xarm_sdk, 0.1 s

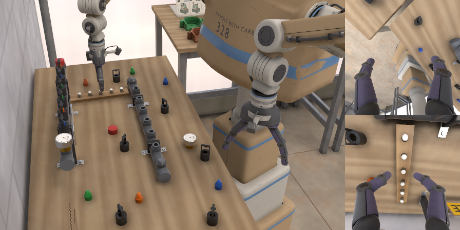R 331 -460 59, 0 0 -100, 37 93 0, 51, tips 0 -34 146, 0 33 147. L 291 275 188, 0 0 -100, 50 -87 0, 126, tips 0 75 146, 0 -74 147. Base. Camera 939 791 840, -50 -66 -56, -80 60 1
right.set_servo_cartesian([330.8, -460.4, 58.8, 179.9, 0.1, 158.0])
right.set_gripper_position(341)
right.move_thumb(0.0, -33.8, 145.9)
right.move_index(0.0, 33.3, 146.6)
left.set_servo_cartesian([290.6, 275.2, 188.3, -179.8, -0.2, 29.8])
left.set_gripper_position(850)
left.move_thumb(0.0, 74.6, 146.0)
left.move_index(0.0, -74.0, 146.6)
base.move(0.0, 0.0, 0.0)

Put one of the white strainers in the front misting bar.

right.set_servo_cartesian([331.6, -459.8, 50.2, 179.9, 0.1, 158.0])
right.set_gripper_position(281)
right.move_thumb(0.0, -28.8, 145.9)
right.move_index(0.0, 28.3, 146.6)
left.set_servo_cartesian([290.6, 275.1, 188.3, -179.9, -0.2, 29.8])
base.move(0.2, 0.0, 0.0)
